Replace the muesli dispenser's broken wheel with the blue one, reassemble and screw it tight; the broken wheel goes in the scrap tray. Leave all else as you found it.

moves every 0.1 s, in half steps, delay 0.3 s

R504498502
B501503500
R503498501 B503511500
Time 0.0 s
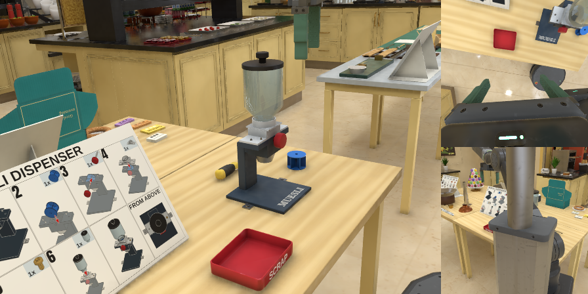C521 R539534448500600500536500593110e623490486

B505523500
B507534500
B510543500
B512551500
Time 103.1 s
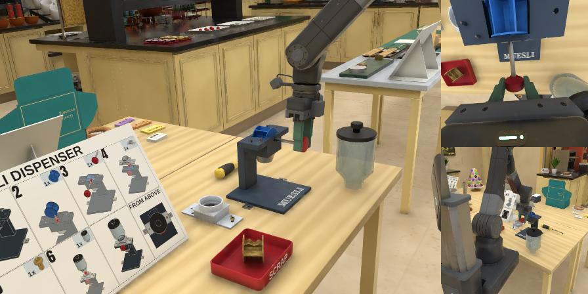C521 R547603506492599490559512580038e595469481

R493498505
R492498506
R492498506
R495498506
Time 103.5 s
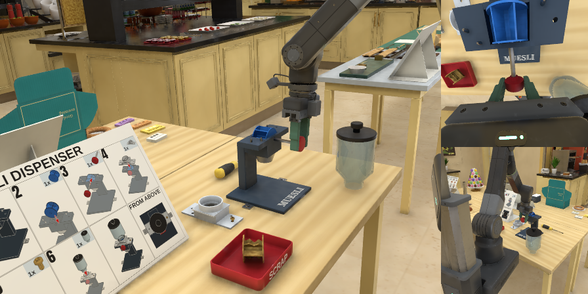C521 R545603507493599490559512580038e594470482

R495498506
R495498506
R493498505
R492500506
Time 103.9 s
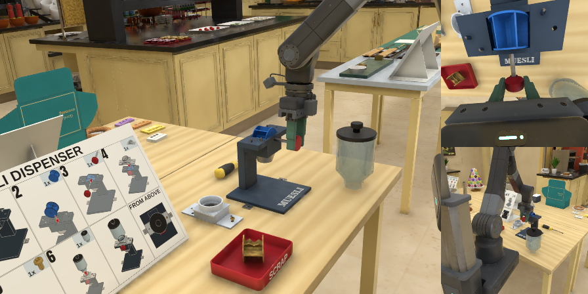C521 R543603509493599490559512580038e593470482

R493500507
R495498506
R493498505
R493498505
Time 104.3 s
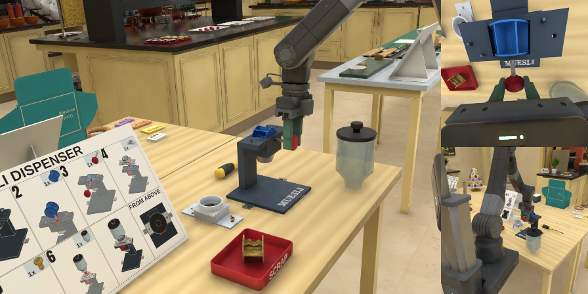C521 R542603510493599490559512580038e592471483

R495498506
R495498506
R493498505
R493498505
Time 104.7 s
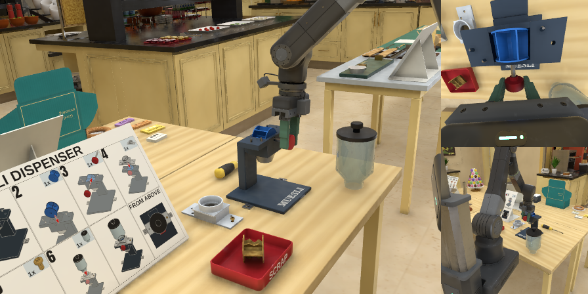C521 R540603512493599490559512580038e591472484

R492498506
R493498507
R495498506
R493498505
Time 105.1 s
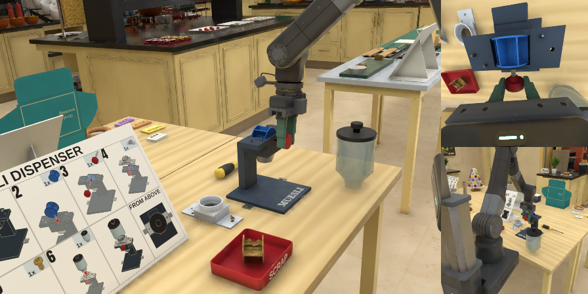C521 R538603513493599490559512580038e590473485

R493498505
R493498505
R496498505500500500521
hold
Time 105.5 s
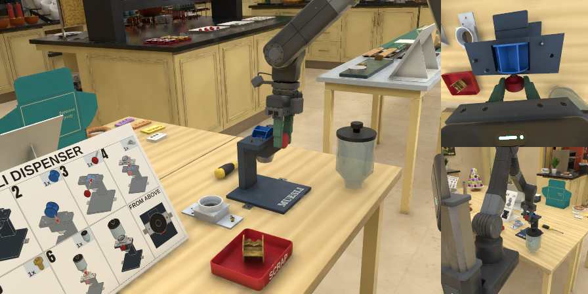C521 R536603514493599490559512580038e589474485

hold
hold
hold
hold
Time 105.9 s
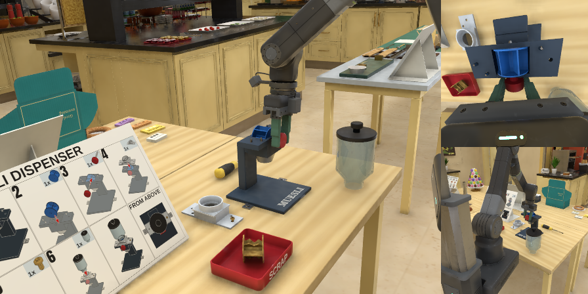C521 R535603515493599490559512580053e588474486

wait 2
R502476499
R501452497500500500531
R500430490
R498422479502500499500
R480430460503500498500
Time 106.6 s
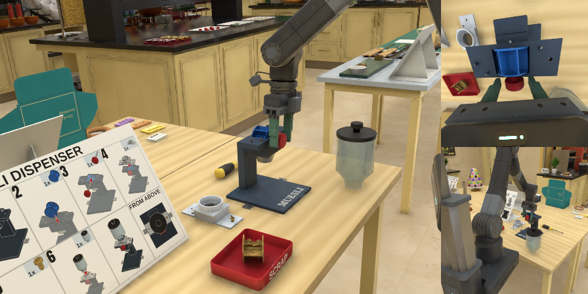C521 R535600515493599490559512580059e592472484

R457446440503500498500
R429472428505500497500
R411494423505500497500
R400522428504500495500
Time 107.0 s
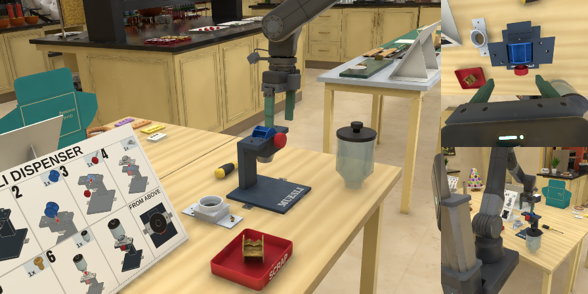C521 R532585509493599492559510580090e598467477

R399542441503500498500
R404566459503500498500
R413582475503500498500
R425600496503500498500
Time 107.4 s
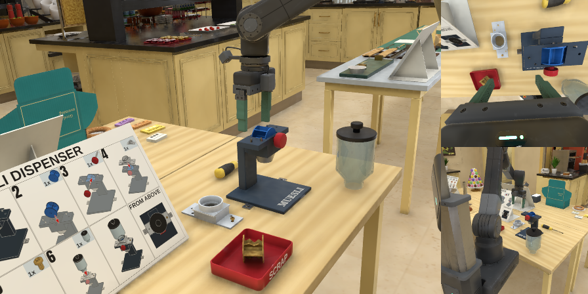C521 R512586493497600496560505580090e583475471

R441608513503500501500
R463604528503500501500
R479590534
R490564528501500502500
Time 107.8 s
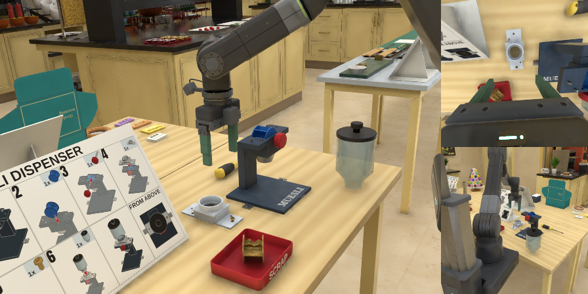C521 R494605488500600499560501580090e563493469

R497540521
R501518512
hold
hold
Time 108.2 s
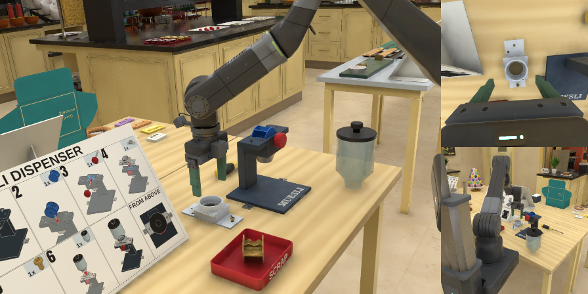C521 R489622494500600500560500580090e555503473

hold
hold
R499514503
R499532503
R501548502
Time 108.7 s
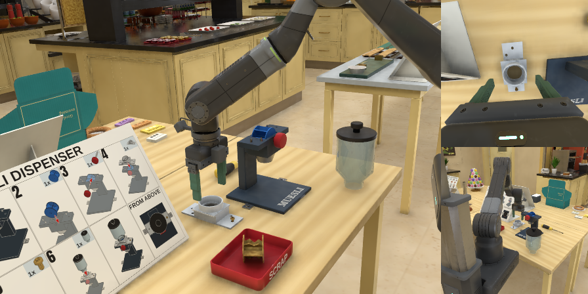C521 R489624495500600500560500580090e555503473

R504554499
R504544499500500500500
R502528499
R502512499
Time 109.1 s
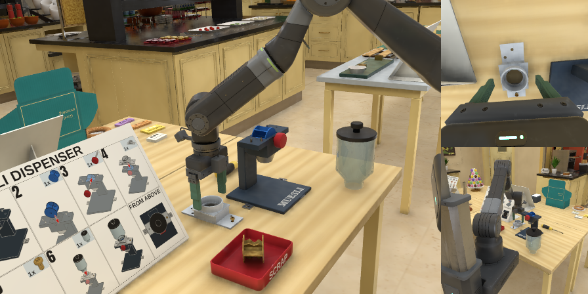C521 R489634495500600500560500580090e551510473

hold
hold
R501498502500500500460
R501498502500500500460
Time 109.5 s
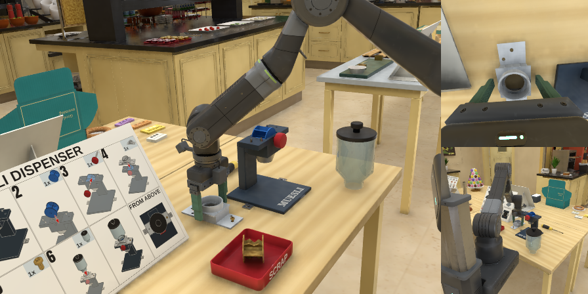C521 R489638495500600500560500580090e550512473

R503498501500500500460
hold
R502498499500500500460
R500498500500500500490
R501498502500500500490
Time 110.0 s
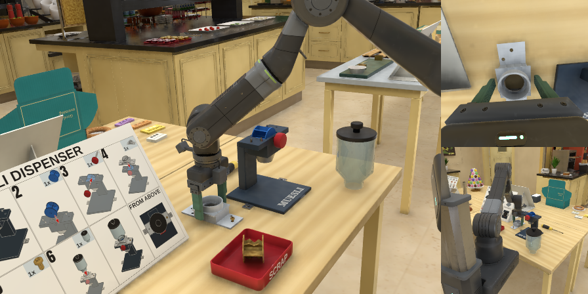C521 R489638495500600500560500580068e550512473

R503498501500500500490
hold
hold
hold
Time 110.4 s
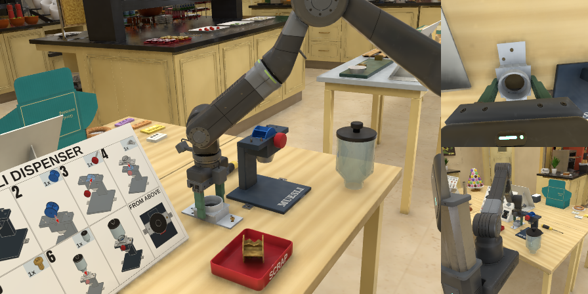C521 R489638495500600500560500580067e550512473

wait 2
R501476502
R498448501
R498412501500496500500
R498384504500492500500
R500368507500486500500
R502368511500480500500
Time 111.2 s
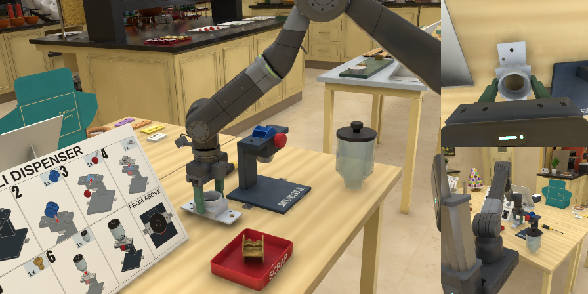C521 R488630495500600500559500580067e553506473

R511372517500468500500
R522378521500454500500
R537394530500440500500
R553418539502428499500
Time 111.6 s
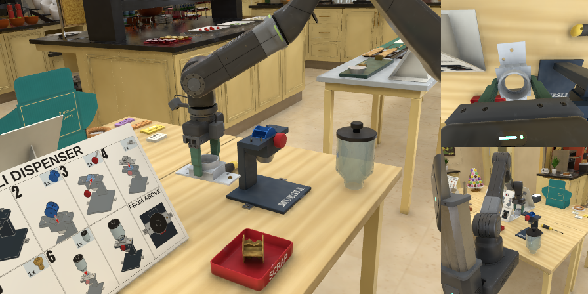C521 R488602497500600500548500588067e565492473

R568450546501418497500
R578478551499410498500
R586502555500410500500
R590516555502414499500
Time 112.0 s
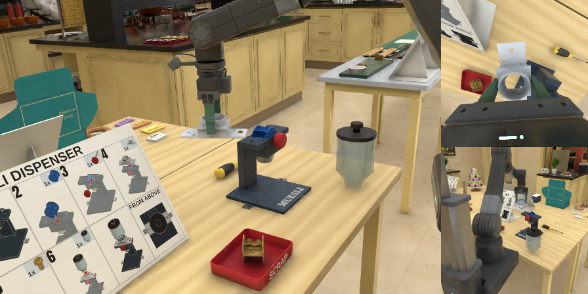C521 R497582504499600501501499600067e577480476

R584524549502426499500
R574526544500438500500
R556520532500458500500
R535512520502476499500
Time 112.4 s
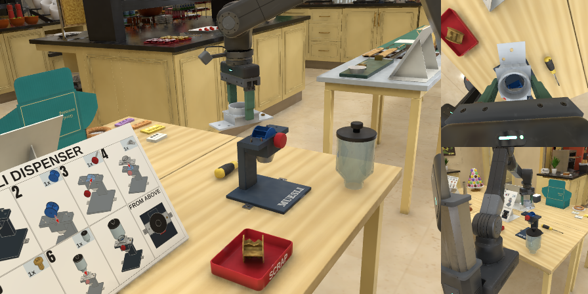C521 R516583516500600500440500580067e586474481

R517506508502488499500
hold
R502498499
hold
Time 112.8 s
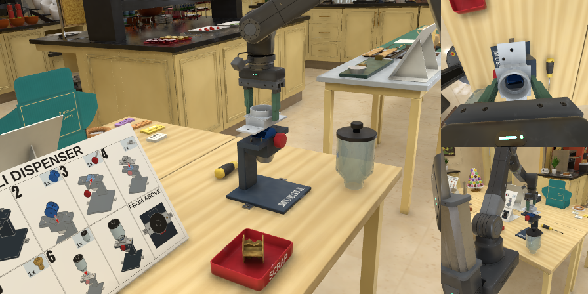C521 R526587522500600500420500560067e589473484

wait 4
R502502499
R503504501
R503506501
R502506499
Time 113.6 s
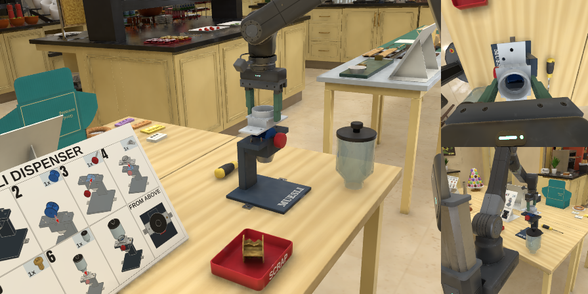C521 R526588522500600500420500560067e589473484

R502508499
R502508499
R502508499
R502508499
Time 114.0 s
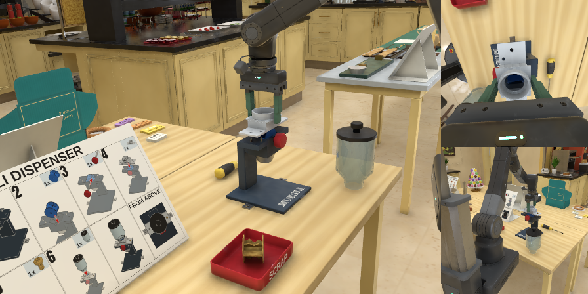C521 R526589522500600500420500560067e588474484

R503508501
R503508501
R502508499
R502508499
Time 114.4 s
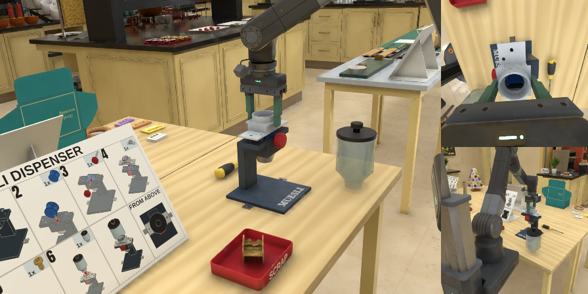C521 R526592522500600500420500560067e587474484

R502506499
R502504499500498500523
hold
hold
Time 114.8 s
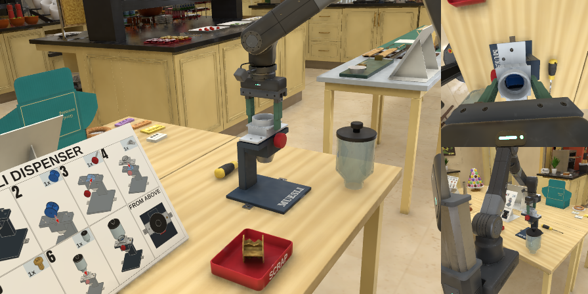C521 R526594522500600500420500560067e586475485

hold
hold
hold
hold
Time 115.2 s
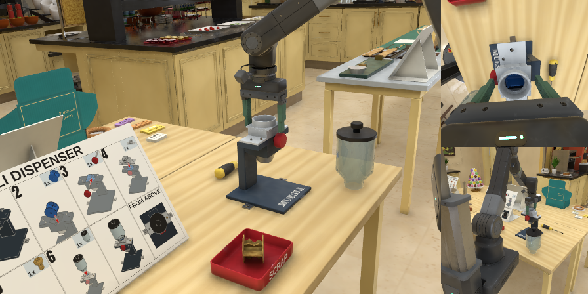C521 R526594522500600500419500559090e586475485

hold
R503480501
R501460502
R498450501
R493452505502500499500
R473458521508500494500
R451468538515500490463
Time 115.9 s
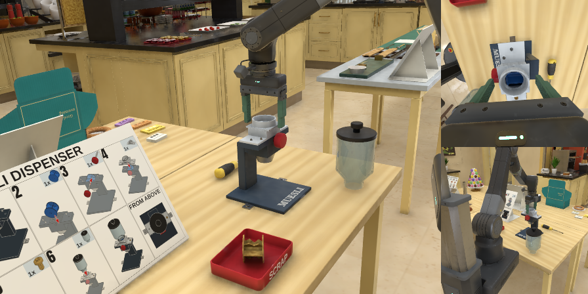C521 R526589523500600500419500559090e589473484

R427484552521498485500
R413498557526498482500
R413528554531498481500
R422556549531496481500
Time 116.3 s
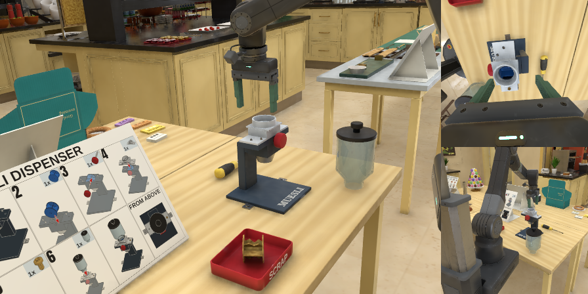C521 R518581529505600508419500559090e582478485

R438580537528496481500
R454596532526496482500
R471608525526496485500
R482610520524496486500
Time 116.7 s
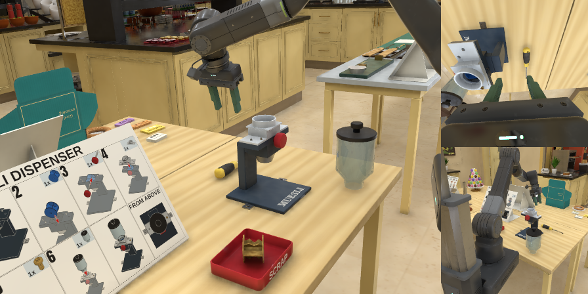C521 R499589540520594529418499557053e561498487

R491600516520498486500
R497584514515498490500
R501558509511498495500
R502534506508500497500
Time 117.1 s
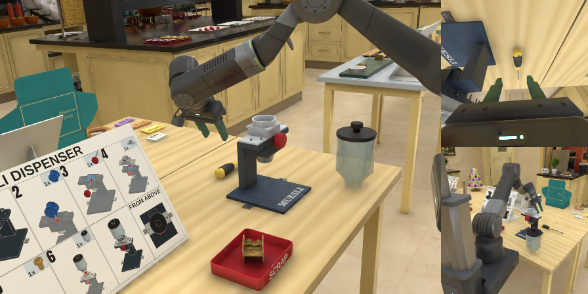C521 R493611545530584546417500555053e548520487

R502516503
hold
hold
hold
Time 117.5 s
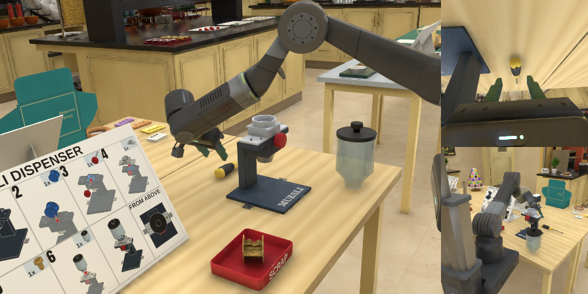C521 R493623547534579552417500555053e545528487

hold
R500510510497500502500
R499524520493500505500
R507536524487500509500
R516542523483498511500
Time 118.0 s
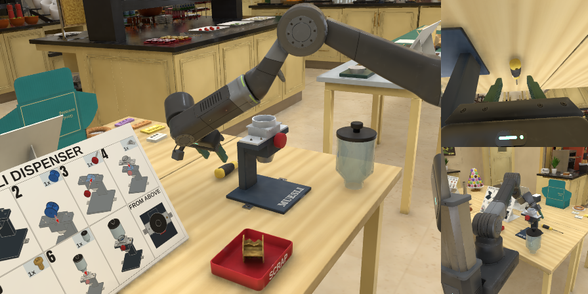C521 R493623547534579552417499555053e545529488

R522546521487498509500
R522546519493500505500
R516536516
R511524512498500501500
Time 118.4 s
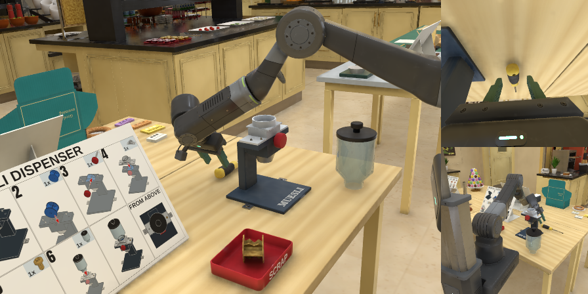C521 R495632552528585544416500555053e546530494

R506510505
hold
R502498499
R502498499500500500460
